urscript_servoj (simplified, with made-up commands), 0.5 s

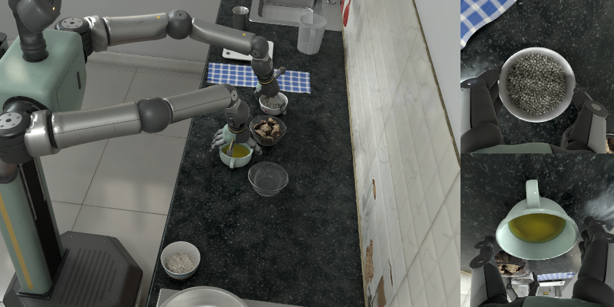R joints 96 -17 -121 44 -51 31 -11, 621 187 55, 2 30 -95, -100 8 0, 126, tips 0 -83 141, 23 81 143, 0 81 142, -23 81 143. L joints 89 35 -106 43 -65 -6 -125, 738 480 41, 27 25 -93, 70 -71 1, 98, tips 0 59 145, 23 -53 146, 0 -56 146, -23 -51 147. Torso joints 735. Camera 668 -1176 1345, -3 72 -69, 99 11 6
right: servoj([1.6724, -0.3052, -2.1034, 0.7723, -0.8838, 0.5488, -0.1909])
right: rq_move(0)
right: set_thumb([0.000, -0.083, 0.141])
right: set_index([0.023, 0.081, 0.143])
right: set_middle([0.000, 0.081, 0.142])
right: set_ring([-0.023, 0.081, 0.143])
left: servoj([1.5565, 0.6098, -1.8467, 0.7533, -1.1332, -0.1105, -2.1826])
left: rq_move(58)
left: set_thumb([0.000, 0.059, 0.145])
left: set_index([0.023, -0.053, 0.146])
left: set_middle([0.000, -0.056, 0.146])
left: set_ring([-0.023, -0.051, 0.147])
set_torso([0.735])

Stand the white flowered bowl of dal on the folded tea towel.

right: servoj([1.8146, -0.1988, -2.0026, 0.9373, -0.9726, 0.5504, -0.1667])
right: set_thumb([0.000, -0.085, 0.139])
right: set_index([0.023, 0.083, 0.142])
right: set_middle([0.000, 0.082, 0.141])
right: set_ring([-0.023, 0.083, 0.141])
left: servoj([1.6372, 0.7176, -1.8338, 0.8824, -1.1964, -0.1301, -2.1897])
left: rq_move(88)
left: set_thumb([0.000, 0.045, 0.147])
left: set_index([0.023, -0.043, 0.147])
left: set_middle([0.000, -0.042, 0.147])
left: set_ring([-0.023, -0.042, 0.147])
